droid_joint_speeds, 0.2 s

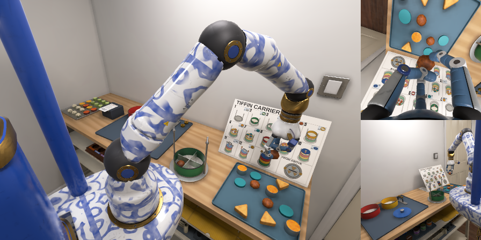R joints 25 35 9 86 -6 58 -110, 551 -172 207, 1 -1 -100, -9 100 -1, 37, tips 0 23 116, 23 14 147, -25 14 147. Torso joints 580. Base. Camera -55 -352 648, 54 68 -50, 78 -63 0

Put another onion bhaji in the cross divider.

[-0.26, -0.55, 0.02, 0.60, 0.09, -0.08, 0.60, 0.85, 0.000, 0.000, 0.000, 0.000, 0.000, 0.000, 0.000, 0.000, 0.000, 0.000, 0.000, 0.000, 0.00]
